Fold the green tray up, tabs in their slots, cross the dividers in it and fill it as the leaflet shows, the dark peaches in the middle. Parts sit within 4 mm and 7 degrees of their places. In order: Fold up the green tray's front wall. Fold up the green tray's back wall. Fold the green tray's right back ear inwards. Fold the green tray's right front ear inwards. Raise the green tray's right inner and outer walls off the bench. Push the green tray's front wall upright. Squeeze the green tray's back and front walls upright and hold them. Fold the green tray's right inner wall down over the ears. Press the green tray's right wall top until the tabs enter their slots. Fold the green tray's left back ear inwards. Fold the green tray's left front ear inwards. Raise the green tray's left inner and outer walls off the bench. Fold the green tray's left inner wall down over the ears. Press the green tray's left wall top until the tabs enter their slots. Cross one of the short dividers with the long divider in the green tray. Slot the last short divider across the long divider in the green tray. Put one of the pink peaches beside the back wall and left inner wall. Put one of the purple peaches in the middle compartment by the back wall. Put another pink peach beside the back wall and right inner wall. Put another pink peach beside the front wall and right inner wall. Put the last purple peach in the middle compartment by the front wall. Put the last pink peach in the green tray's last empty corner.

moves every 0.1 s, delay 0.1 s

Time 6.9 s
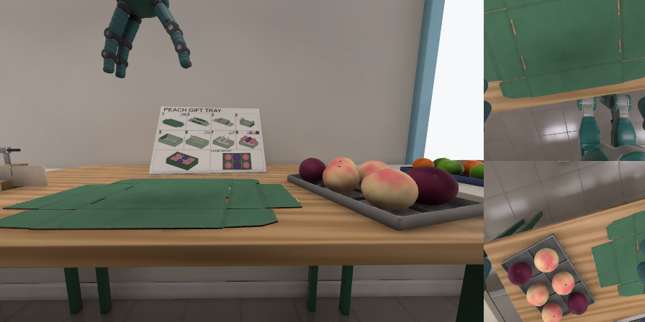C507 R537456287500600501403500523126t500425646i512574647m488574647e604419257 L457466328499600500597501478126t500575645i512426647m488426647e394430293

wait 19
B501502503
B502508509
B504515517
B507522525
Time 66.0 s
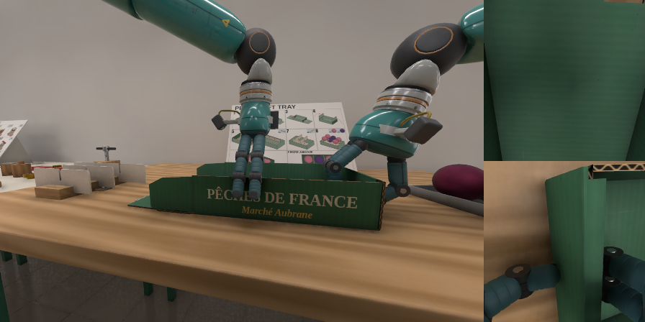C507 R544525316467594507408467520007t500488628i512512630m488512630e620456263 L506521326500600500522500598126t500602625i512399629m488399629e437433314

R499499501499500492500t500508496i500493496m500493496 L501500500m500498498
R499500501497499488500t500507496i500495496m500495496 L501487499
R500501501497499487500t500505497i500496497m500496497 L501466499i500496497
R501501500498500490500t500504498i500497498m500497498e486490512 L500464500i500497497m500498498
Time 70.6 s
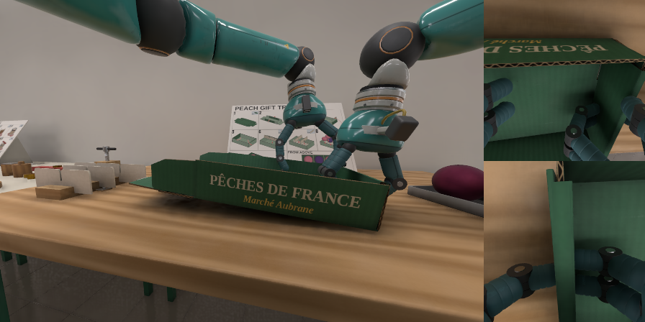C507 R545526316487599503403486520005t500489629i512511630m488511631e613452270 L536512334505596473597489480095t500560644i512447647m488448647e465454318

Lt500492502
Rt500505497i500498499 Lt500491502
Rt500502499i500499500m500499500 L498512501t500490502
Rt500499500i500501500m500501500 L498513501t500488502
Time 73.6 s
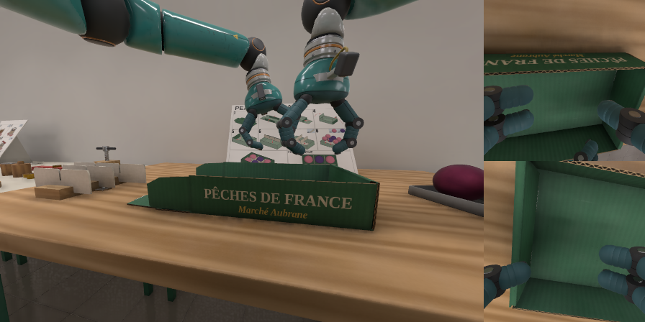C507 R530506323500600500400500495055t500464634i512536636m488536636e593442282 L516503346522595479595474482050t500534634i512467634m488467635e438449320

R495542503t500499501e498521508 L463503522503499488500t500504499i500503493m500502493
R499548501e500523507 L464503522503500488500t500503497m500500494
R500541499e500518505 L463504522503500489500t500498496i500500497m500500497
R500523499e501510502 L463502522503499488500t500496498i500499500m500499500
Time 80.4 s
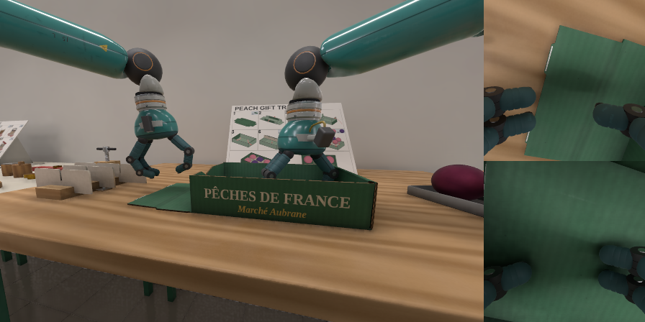C507 R525528325498600501401499488054t500465633i512536635m488536635e590454288 L454525344512599506599487503044t500531629i512470631m488470631e386454299

Rm500509504 L500515502
L501506501
Lm500500501
Ri500507504
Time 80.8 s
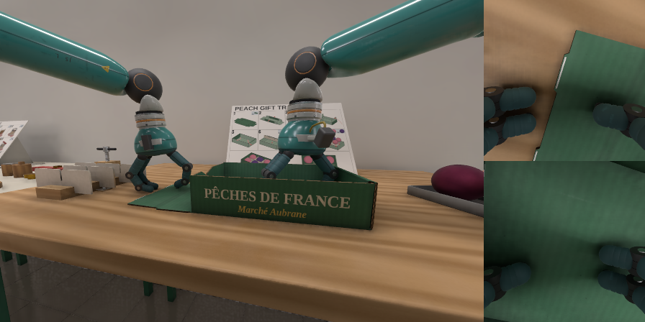C507 R525528325498600501401498488054t500464633i512536635m488535635e590454288 L454530344512599506599488503044t500531629i512470630m488470629e387455300

Rt500500501m500510504
L502503501m500500502
L506503500500499499500i500499500
L510502499m500499502
L511502498e505498504
Rm500510504 L509502499m500499502e504497503
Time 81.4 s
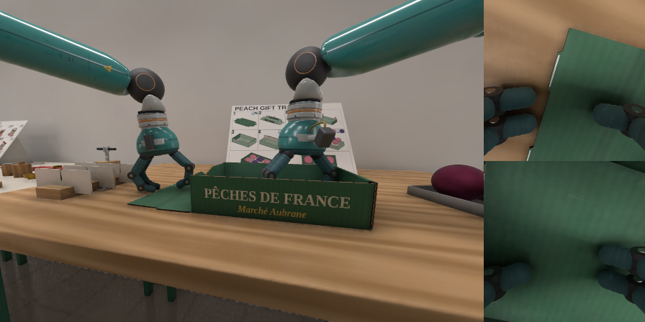C507 R525528325498600501401498488054t500464633i512536636m488535636e590454288 L456529344512599506599488504044t500531629i512470630m488470630e388455301

Ri500508504m500511504 L505500500499500497500
L503498500496500494500m500502502
L501497501488500493500
L501496502479500492500m500505500
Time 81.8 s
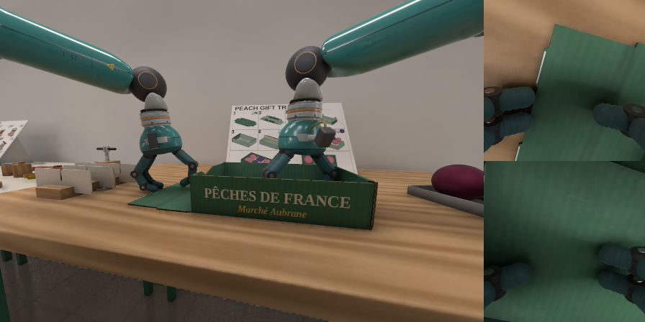C507 R525528325498600501401498488054t500464633i512536636m488536636e590454288 L458528344515599504599485504046t500531629i512470630m488466632e388455301

L502496503474503493500
L503496501474508495500m500506499
L505496498483518497500
L505497495492527498500m500506498
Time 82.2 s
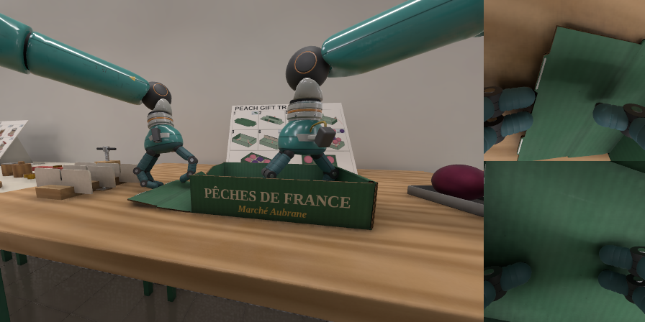C507 R525528325498600501401498488054t500465633i512536636m488536636e590454288 L458527343522593469598479505046t500531629i512470630m488467632e395459307

Rm500512504 L502497494497531499500i500501500m500506498e519501512
L500497494500531499500m500506497e513497507
L502494494504523499500i500504500
Ri500508504 L506492494508515499500i500505500
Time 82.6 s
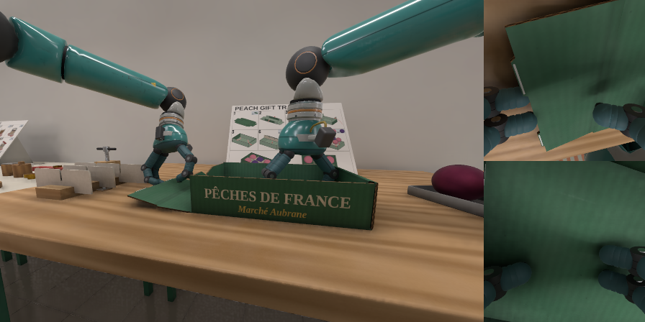C507 R525528325498600501401498488054t500465633i512536636m488536636e590454288 L457525340505590457590477462045t500531629i512467631m488472630e402459312

L508489496511508496500
L509488497512503492500i500506498m500501500
Ri500509504 L511489497513499491500i500507498m500501501
L513490498513496491500m500500502
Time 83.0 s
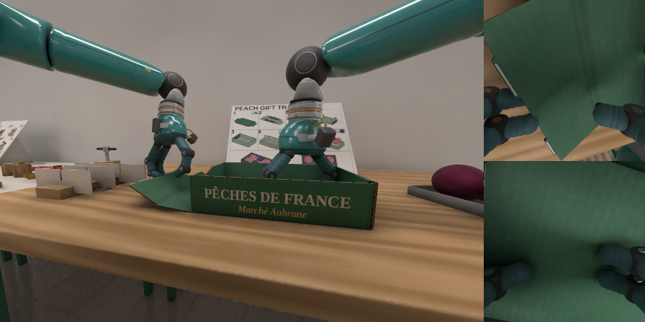C507 R525528325498600501401498488054t500465633i512536636m488536636e590454288 L459521339507595470584479451045t500531629i512467632m488472629e398456309

L515491498512494492500i500508497
Rm500513504 L513492499509493495500m500500501
Rt500499501 L508495500505495497500m500498500
Lm500498500
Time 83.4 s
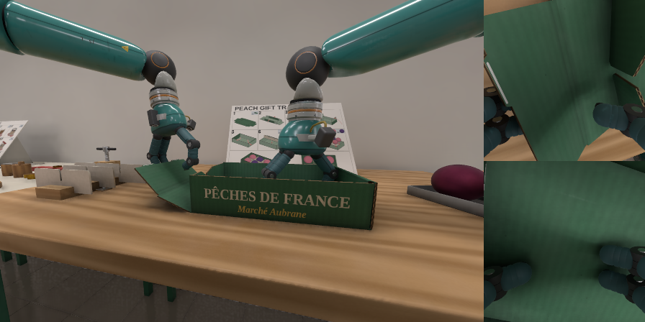C507 R525528325498600501401498488054t500465633i512536636m488536636e590454288 L465517338519598489586478454042t500531629i512471630m488472631e391454303

Rt500498501
Li500502499
L501501502499499499500t500495500i500501500m500504500
L503498502498493497500t500494500i500500501m500505500
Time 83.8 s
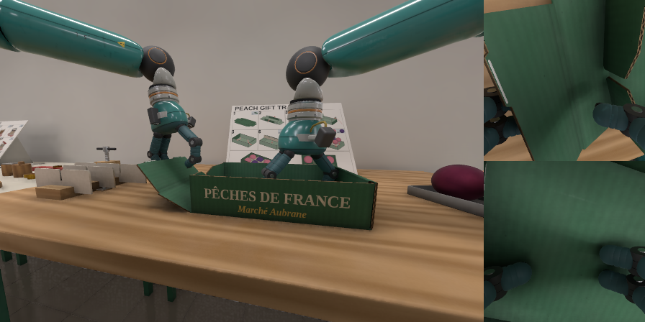C507 R525528325498600501401498488054t500465633i512536636m488536636e590454288 L465516338521597490587477456042t500531629i512471630m488471630e391454303

L506495502498486494500
L508493501498483493500t500497500m500504500
L510492501497484492500t500501500m500501500
Rt500497501 L518487499496491489500t500497498i500506498m500506498e497496496
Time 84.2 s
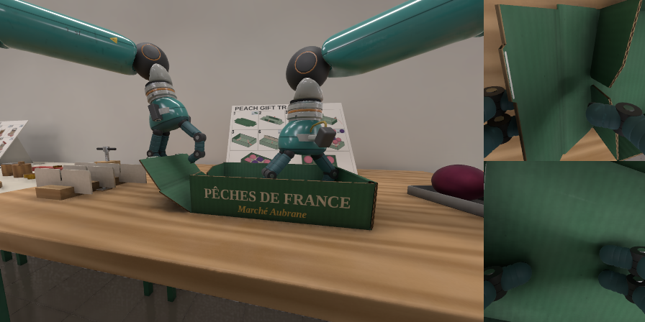C507 R525528325498600501401498488054t500465633i512536636m488536636e590454288 L468514338531595492591468474036t500525629i512471631m488473631e389454301

L525481497497497486500t500491495i500510496m500511496
L531481495498499488500t500486493i500513494m500514494
L533486495498500492500t500490495i500509496m500510495
L533492495t500494499i500507499m500508498
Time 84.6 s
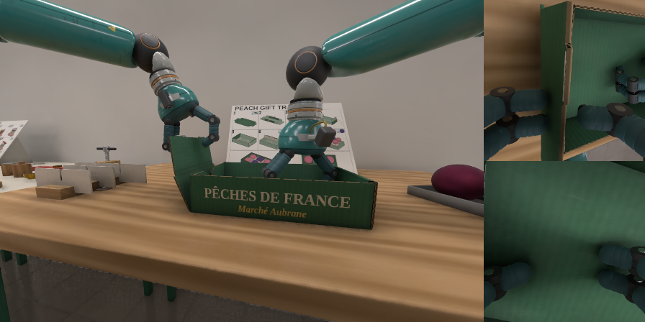C507 R525528325498600501401498488054t500464633i512536636m488536636e590454288 L480506335547588490586452481017t500516624i512481627m488482628e389453301

L531497495t500510506i500495505m500493505
L527501496m500490506
L523503497500500499500t500511504i500493504m500490505
L514504499i500496502m500493503
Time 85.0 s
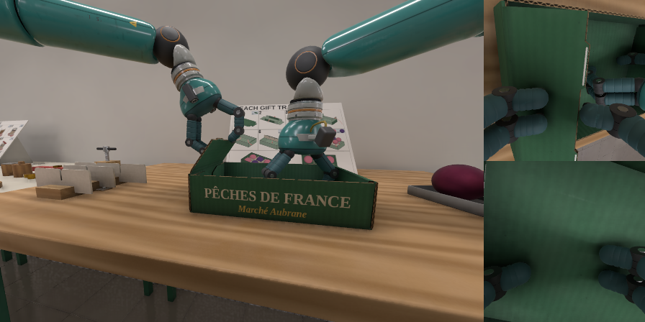C507 R525528325498600501401498488054t500464633i512536636m488536636e590454288 L493504333548587490585451481027t500522629i512478630m488477630e396452306

Rm500514503 L502502501t500501501
Rt500497501 L481496506499500498500t500499500i500499500m500500501e486497489
L462490509499500496500i500500499m500501501
L452488510499500495500m500503500
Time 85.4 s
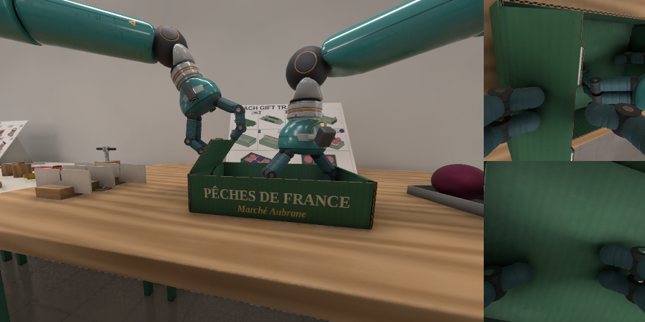C507 R525528325498600501401498488055t500464633i512536636m488537636e590454288 L487502334551585489583448482033t500525630i512476631m488473632e392452303

L450489509499500496500i500501500m500504499
L450490508499500497500i500501500m500503498
L451492507499500498500
Ri500509503 L452495507499500498500m500501499
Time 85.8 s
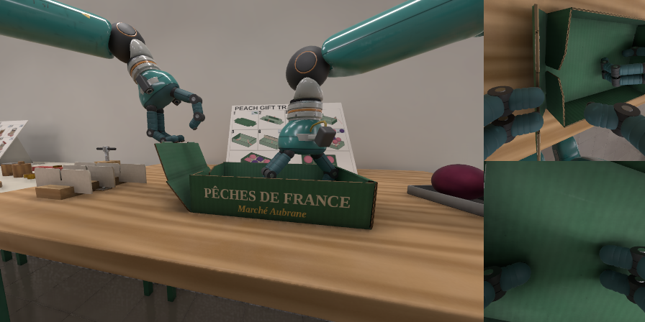C507 R525528325498600501401498488055t500464633i512536636m488537636e590454288 L468497337555582489581443482031t500524630i512477631m488476631e382452294

Rm500512503 L456501507499500498500
L466516506499500496500
Rm500511504 L478531505499500495500
Rt500497502 L493542503499500496500
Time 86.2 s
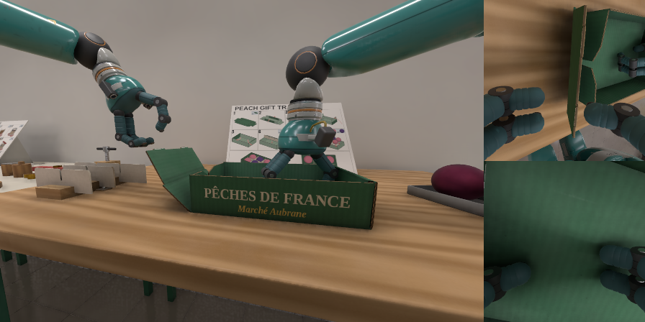C507 R525528325498600501401498488056t500464633i512536636m488537636e590454288 L451500339560579488577439483030t500524630i512477631m488477631e375452285

L504544501499500497500
L505529501e502504505
Rm500510504 Le502497502
L500501501500500500500
